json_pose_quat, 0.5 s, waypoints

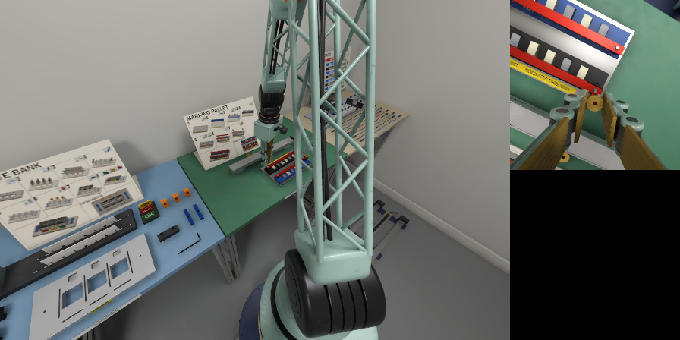R 566 -290 88, 1 0 -100, -35 94 0, 24. Camera 45 162 717, 56 -41 -71, -59 -81 0
{"arm": {"position": [0.566, -0.290, 0.088], "rotation": [0.003, -0.178, 0.984, 0.001], "gripper": 0.024}}

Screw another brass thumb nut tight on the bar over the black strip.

{"arm": {"position": [0.565, -0.291, 0.084], "rotation": [0.003, -0.178, 0.984, 0.000], "gripper": 0.014}}
